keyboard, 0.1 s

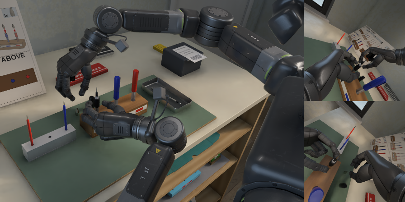R -154 490 654, 0 100 0, -79 0 -62, 16, tips 15 32 124, 24 62 125, 6 62 125, -10 40 66, -22 39 59. L -87 485 604, -48 21 85, 87 0 49, 25, tips 14 -27 125, 23 -66 125, 6 -67 125, -10 -40 66, -21 -39 60. Base. Camera 1376, 7 60 80, 99 -12 0

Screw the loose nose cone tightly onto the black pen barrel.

R> f3 z2 L> x6 thumb 1 -6 0 index 0 4 0 middle 0 5 0
